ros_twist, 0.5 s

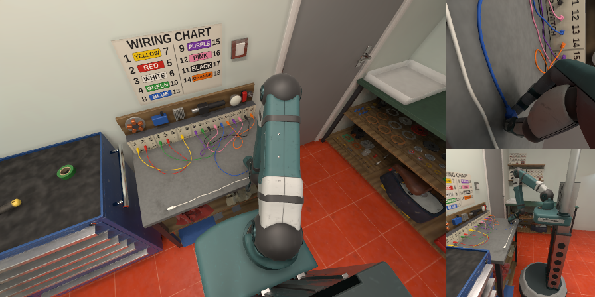R 424 -165 15, 15 -55 -82, 97 25 0, 0, tips 15 36 125, 16 58 127, 6 43 74. Base. Camera 10 150 828, 57 -19 -80, -32 -95 0

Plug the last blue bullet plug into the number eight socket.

twist: {linear: {x: 0.046, y: 0.056, z: 0.079}, angular: {x: -0.11, y: 0.11, z: 0.31}}
gripper: {position: 0.000}
thumb: {thumb_x: 0.000, thumb_y: 0.004, thumb_z: -0.001}
index: {index_x: 0.000, index_y: 0.000, index_z: 0.000}
middle: {middle_x: 0.000, middle_y: 0.000, middle_z: -0.007}
cmd_vel: {linear: {x: 0.000, y: 0.000}, angular: {z: 0.000}}
